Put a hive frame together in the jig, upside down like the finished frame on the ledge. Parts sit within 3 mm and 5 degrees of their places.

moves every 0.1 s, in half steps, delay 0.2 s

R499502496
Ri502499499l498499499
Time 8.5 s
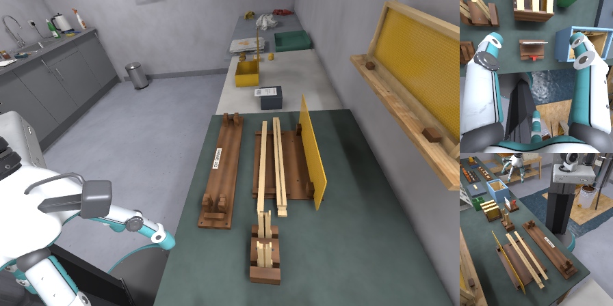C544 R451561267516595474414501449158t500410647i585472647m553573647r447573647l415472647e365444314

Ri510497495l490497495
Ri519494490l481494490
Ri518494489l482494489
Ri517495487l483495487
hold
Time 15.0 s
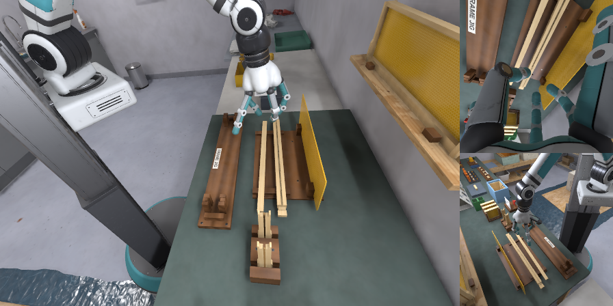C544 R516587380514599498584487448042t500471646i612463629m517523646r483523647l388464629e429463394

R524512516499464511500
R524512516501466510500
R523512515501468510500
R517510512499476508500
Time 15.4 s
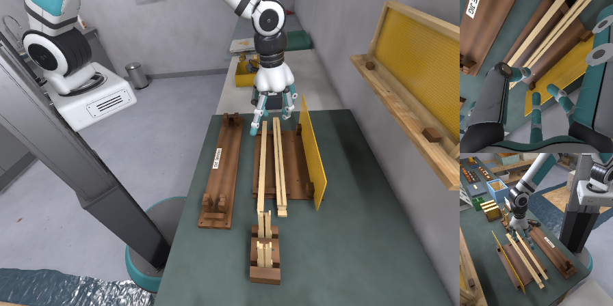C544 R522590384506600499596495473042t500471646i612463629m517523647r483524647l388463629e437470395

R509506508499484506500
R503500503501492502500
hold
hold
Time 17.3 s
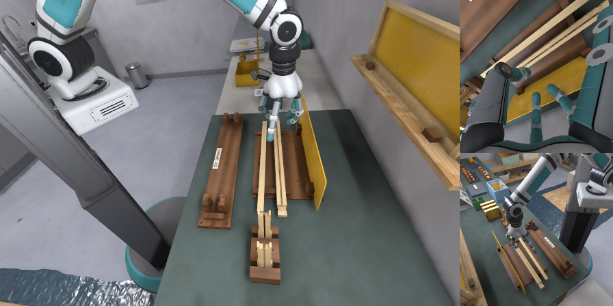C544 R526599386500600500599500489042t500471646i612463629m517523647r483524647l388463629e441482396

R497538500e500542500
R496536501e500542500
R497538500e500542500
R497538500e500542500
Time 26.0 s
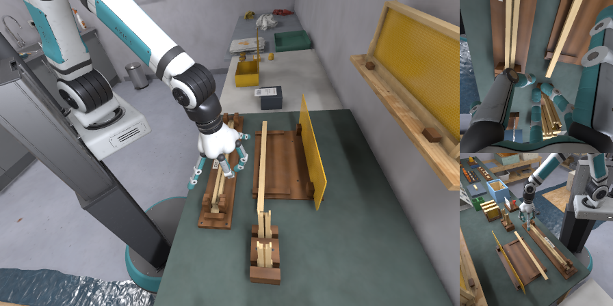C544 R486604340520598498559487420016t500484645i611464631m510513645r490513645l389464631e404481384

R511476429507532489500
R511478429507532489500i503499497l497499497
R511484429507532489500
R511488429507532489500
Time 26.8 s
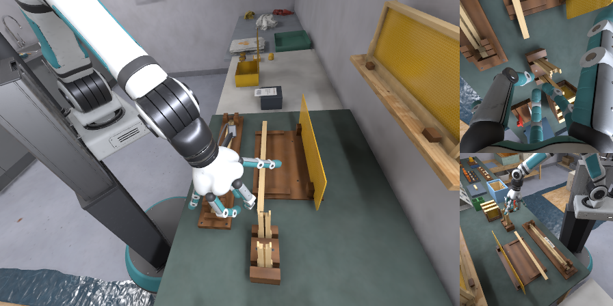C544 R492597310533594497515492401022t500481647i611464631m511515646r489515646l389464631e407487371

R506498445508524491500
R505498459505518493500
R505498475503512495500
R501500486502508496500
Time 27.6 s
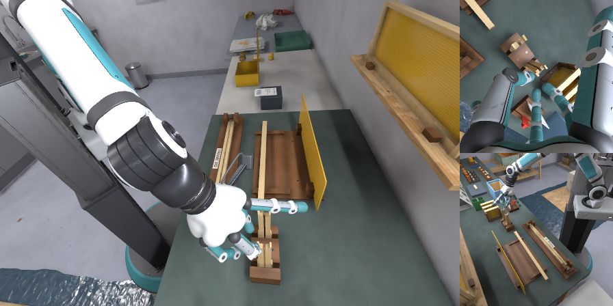C544 R495596293540591496489501401022t500481647i611464631m511515646r489515646l389464631e410492363

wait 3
R498498504
hold
R500498503
hold
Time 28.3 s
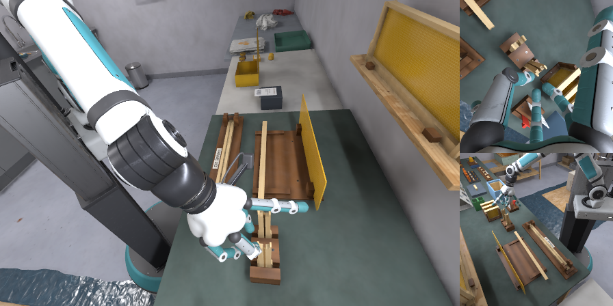C544 R495596293540591496489501401022t500481647i611464631m511515646r489515646l389464631e410492363

hold
R507516502
R514534501
R523552499
R527560498497500500500t500502500i501499498m500500501r500499501l498499498
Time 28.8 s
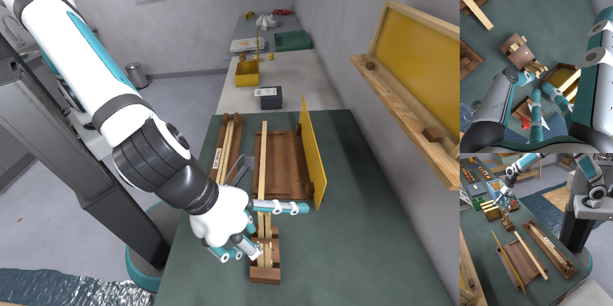C544 R497602293540592496489501401022t500481647i611464631m511515646r489515646l389464631e412493362

R523552499t500505500m498497501r502497501
R514534501t500505500m497496500r503496500
R506516501t500505500i503499497m496495500r504495500l499500499
Rt500505500m496495500r504495500
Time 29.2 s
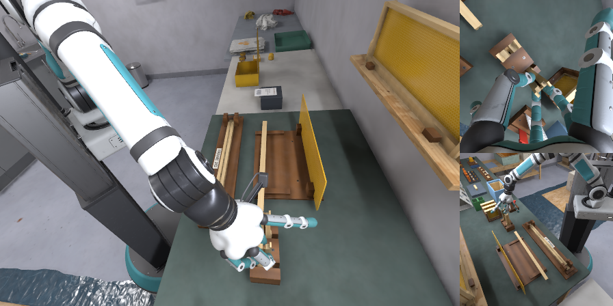C544 R502612293540592495489500401015t500485647i609464633m509513647r491513647l387463629e417499358

Rt500505500m497495500r504495500
Rt500501499m499498499r501498499
Rt500512492i502500498m493490492r507490492l501500500
Rt500523483i499501501m487482485r513482485l503501502
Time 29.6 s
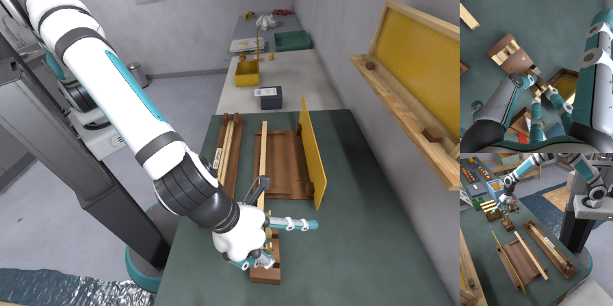C544 R502612292540591495489500401009t500487647i609464632m507510648r493510648l389464631e417500358

Rt500530476i496502503m484478479r516477479l505502504
Rt500529477i495502504m485478480r515478480l505501504
R500494503t500528478i496501503m485478481r515478481l503501502
R500480503i498500501l502500501
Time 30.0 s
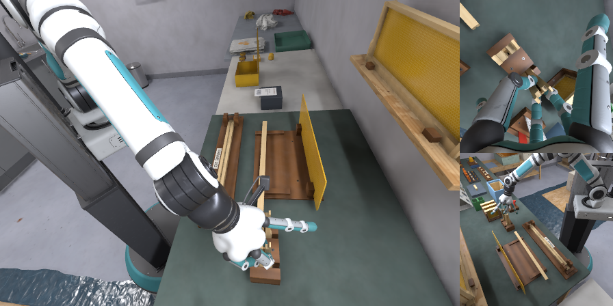C544 R502612292540591495489500401005t500489646i603467638m506509646r494509646l397467638e417500358

R498464501
R497444503
R495430507i502500498l497499498
R482428525
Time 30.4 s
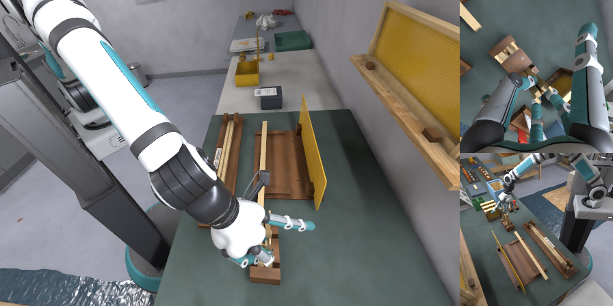C544 R501603293540591495489500401005t500489646i596468642m506509646r494509646l404468642e415497360

R467436545
R454458564
R446484576
R444496580
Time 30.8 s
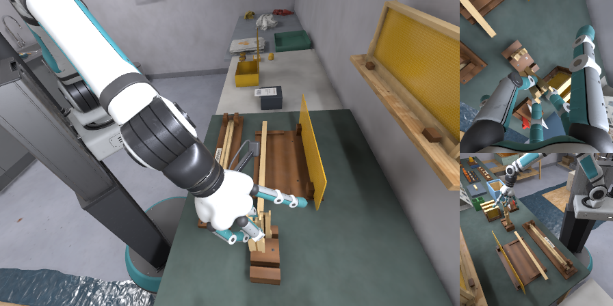C544 R495592301540591495489499401005t500489646i595469643m506509646r494509646l402468641e407487369

R443498581
R442498580
R443498579
R446502576
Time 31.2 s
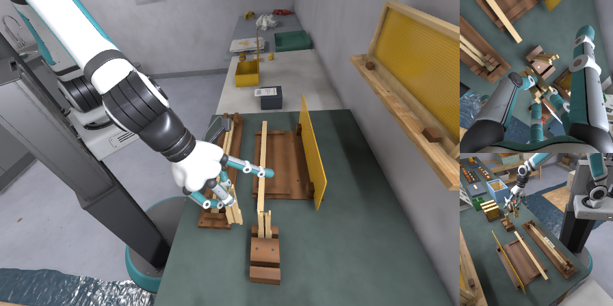C544 R482592318541591495489499401005t500489646i595469643m506509646r494509646l401468641e396479382

R450508571m486478481r514478481l499500499
R460512555
R472512539
R484510524
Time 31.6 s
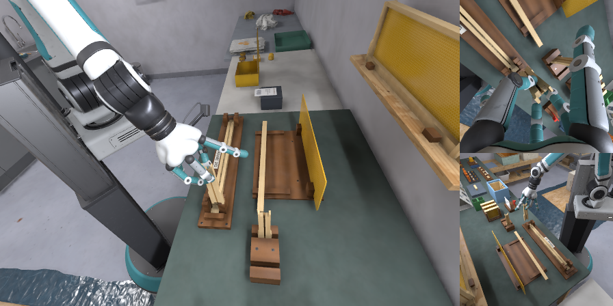C544 R471593333541591495489499401005t500489646i595469643m506509646r494509646l403468642e386475392

R492508515
R495504507
hold
hold
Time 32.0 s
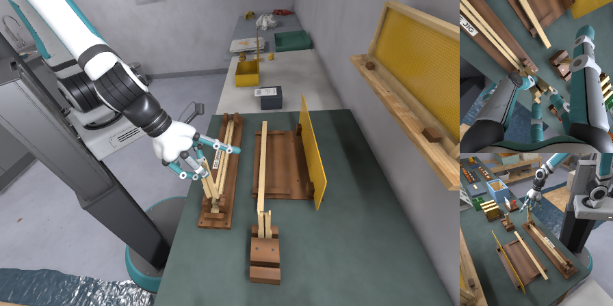C544 R468595337540591495489499401005t500489646i595469643m506509646r494509646l405469643e385475394

hold
Rm487478482r513477481
hold
R502500499
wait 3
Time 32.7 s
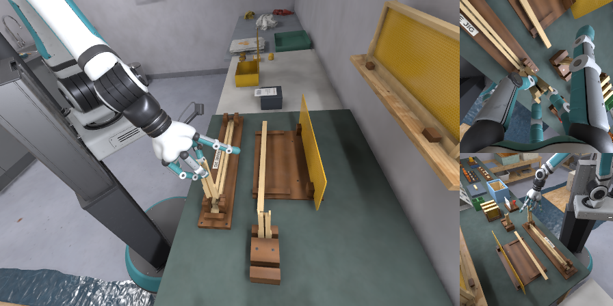C544 R469595337540591495489500401005t500489646i595469643m506509646r494508646l405469643e385475393

R500506500
R500512500
R500518500
R500520500
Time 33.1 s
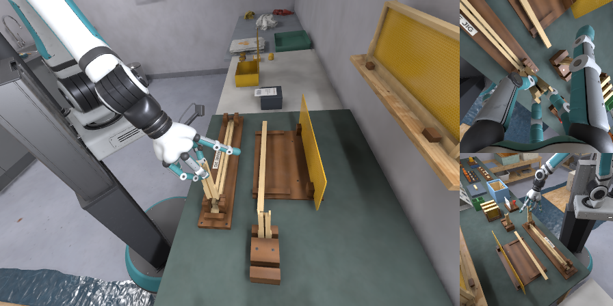C544 R469597336540591495489500401005t500489646i595469643m506509646r494508646l405469643e386475392

R501528502500498500500
R501536502500496500500
R501538502
R500534500500498500500
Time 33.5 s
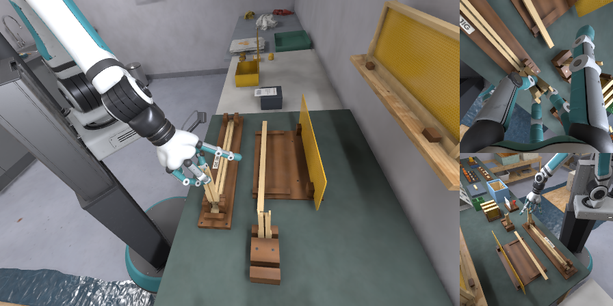C544 R469603336540591496491500400005t500489646i595469643m506509646r494508646l405469643e389476389

R498526501m488477482
R498518501t500522485i504499498m491482487r510482487l496499498
R498512501t500508495i501499499m497494496r504494496l499500499
Rt500499500i499500500m500501500r499500500l501500500
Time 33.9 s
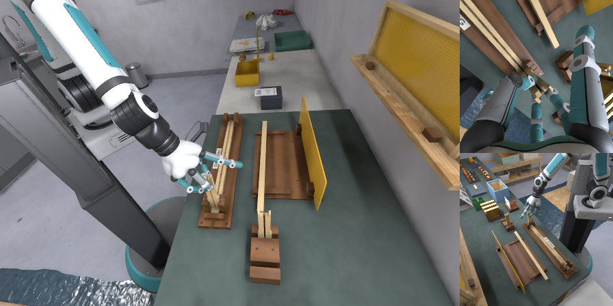C544 R469610336540592496492500400006t500489646i596469642m506509646r494509646l403469642e393478386

R501502502r499500500
R501502502r499500500l503501502
Rt500500499i501500500m500500499r500500499l501501501
Rt500497499i504499498m502502499r498503499l499500500
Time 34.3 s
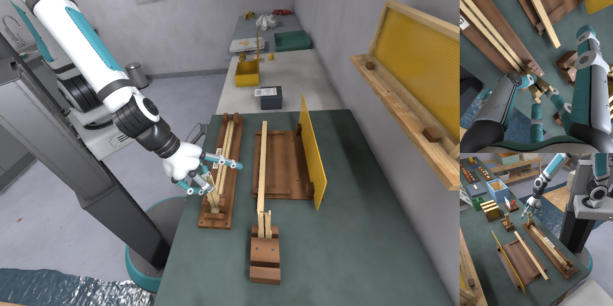C544 R469610336540591496491500400010t500487646i595469643m507511646r493510647l406469643e394478385

R498498501t500494500i508498495m504505500r496506500l491497494
R494484502t500493500i508497494m504505500l487496490
R486466502t500497501i511496491l491497493
R477442501i508497493m501501501
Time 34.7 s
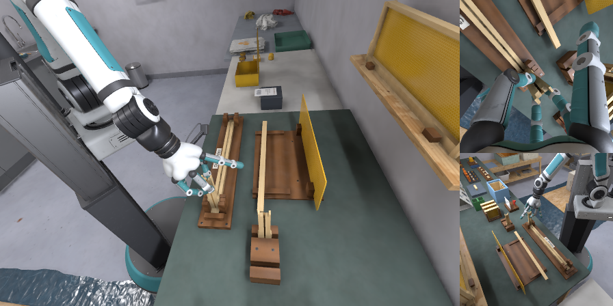C544 R468608336540591496491500400022t500480646i602467639m511515646r489515646l399467639e393477386

R475424498i506498495l490497492
R506438479l490497491
R551470452500502500500l492497493
R580494436i504499497l494498494
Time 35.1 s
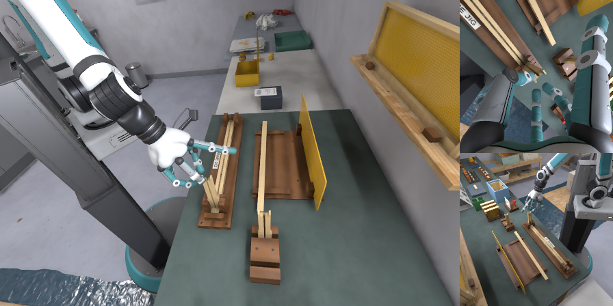C544 R467595333541591496491499400023t500481647i606465635m511516647r489516647l392465634e385475393

R586502431i504499497l496499496
R584504435500502500500i504499496l497499497
R579504439i504499496l496499496
R564504449500502497500l496499496
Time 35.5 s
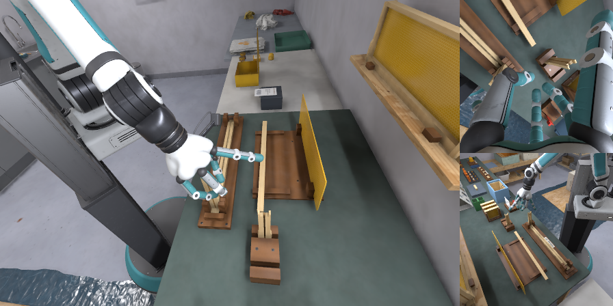C544 R486595319540592496490500401023t500481647i609465633m511515647r489516647l390464632e398480380

R547504463
R530502477
R518500487
R509498495
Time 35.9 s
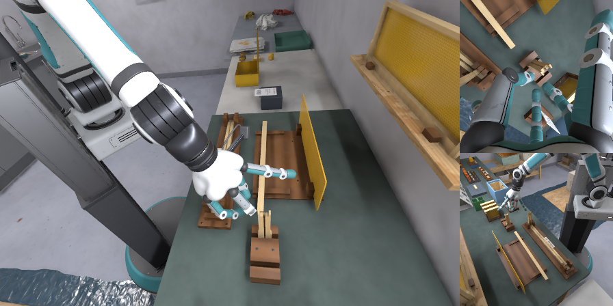C544 R496597311540591496489501401023t500481647i609465633m511515647r489516647l389464631e407486373

hold
R498498501
hold
hold
hold
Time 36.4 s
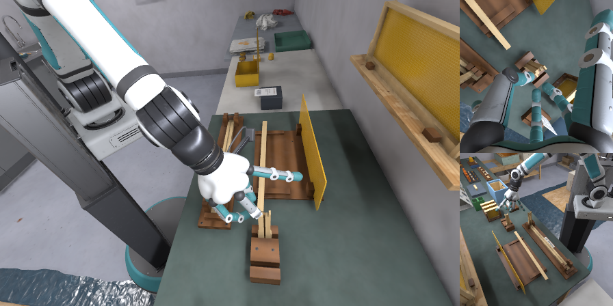C544 R497597310541591496489500401023t500481647i609465633m511515647r489516647l389464631e408486372

hold
R497498503
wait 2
R507514502
R514534501
R523552499
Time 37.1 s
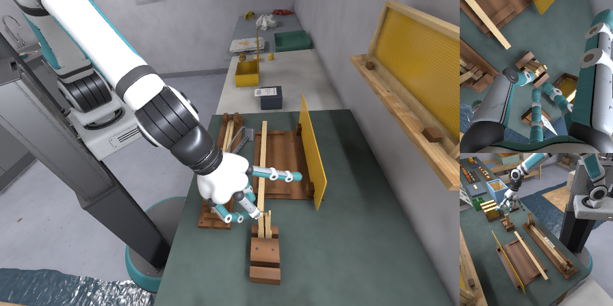C544 R498599311541591496489501401023t500481647i609465633m511515647r489516647l389464631e408487372

R527560498t500502500m499498500r501498500l498499498
R523552499498500501500t500505500m497496500r503496500
R514534501t500505500m497495500r503496500
R504514502t500505500m497495500r503495500
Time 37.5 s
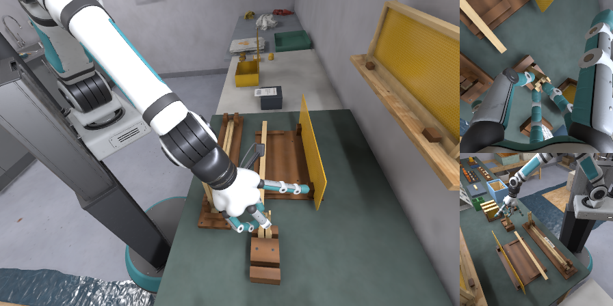C544 R503611310540592496489500401017t500484647i609465633m510513647r490514647l389464631e415493367

Rt500505500m496495500r503495500l498499498
R498498501t500505500m496495500r503495500
Rt500502499m498498499r501498499
Rt500513492i502499498m493490492r507490493l501500500
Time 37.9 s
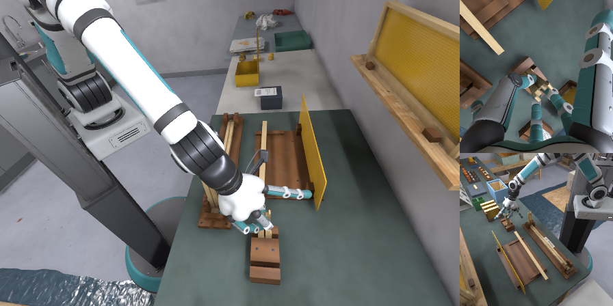C544 R503612310540591495489500401009t500487648i609465633m507510649r492510648l388464630e417494366

Rt500524483i499500501m487482484r513483485l503501503
Rt500530476i496501503m484476478r517478479l506502505
Ri495502504r516478480l506502505
R498494501i494502504m485477480r515478481l506502505
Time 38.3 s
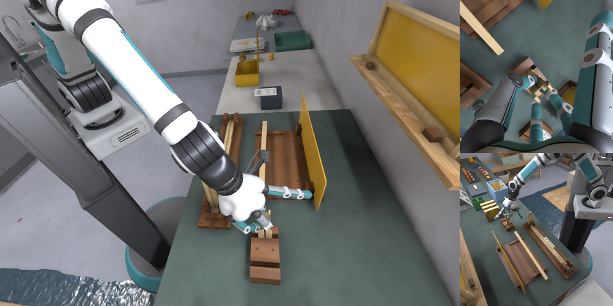C544 R503612310540591496489500401006t500489646i607465634m506509646r494509646l392465634e417494366

R498478501i494502504l506502505
R498456501i494502504
R497432503i493502504
R488420505i493502504
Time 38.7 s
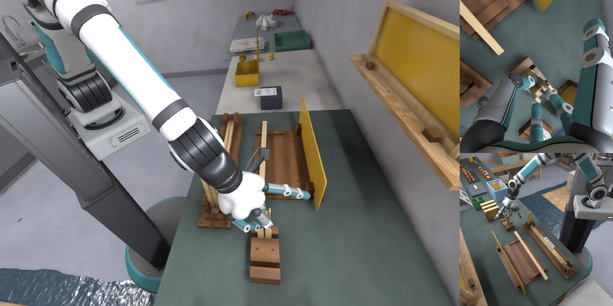C544 R503606310540591495489500401005t500490646i599468640m506509646r494509646l400467640e415492368

R461426506i494502503m485476480
R433442514i494502503
R425466541
R434486571
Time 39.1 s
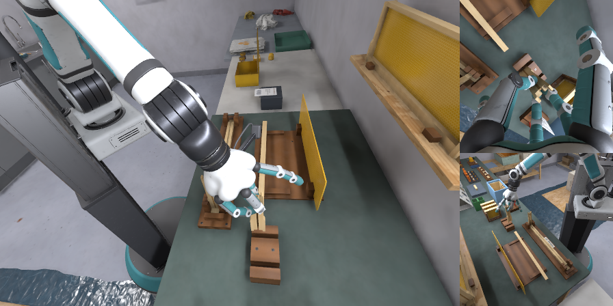C544 R496592311540591495489500401005t500490646i592470644m506509647r494509646l400467640e405484374

R459496591
R482498603
R494500609
R497500609
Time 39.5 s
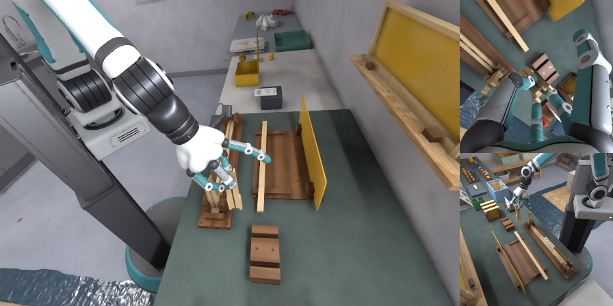C544 R485591333540591495489499401005t500490646i590471645m506509647r494509646l400467640e394478387

R497500609
R497500609
R497500606
R497500606i499500500m486475479r514478481
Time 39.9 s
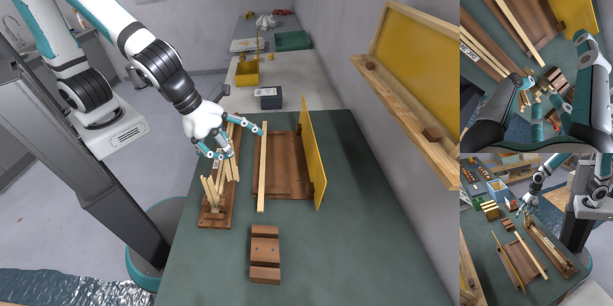C544 R485591354540591495489499401005t500490646i590471645m506509647r494509646l400467640e386475396

R499500608
R499498608
R497498606
R497500606
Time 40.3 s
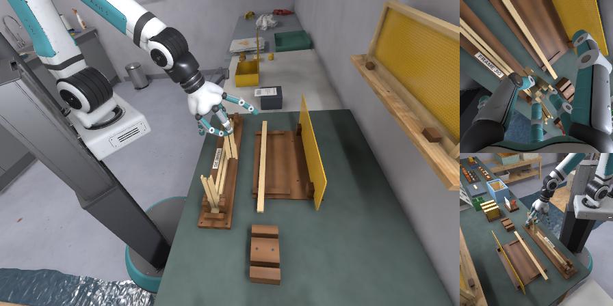C544 R484591380540591495489499401005t500489646i589471645m506509647r494509646l400467640e379474402

R497500606
R500500607
R500500607
R497502606
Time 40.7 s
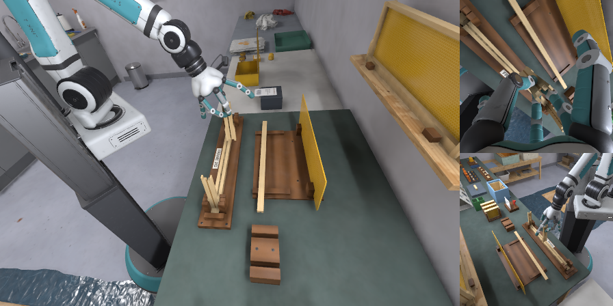C544 R483591401540591495489499401005t500489646i589471645m506509647r494509646l400467640e376474403

R497502606
R497500606
R499502605
R497506599
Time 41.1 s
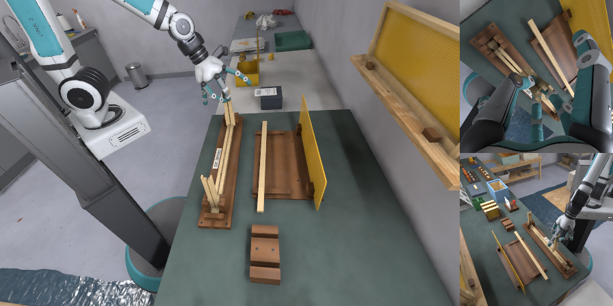C544 R482591425540591495489499401005t500489646i589471645m506509647r494509646l400467640e379474404

R496512579t500528478m487475479r513477482
R495516556
R495512535
R497508518
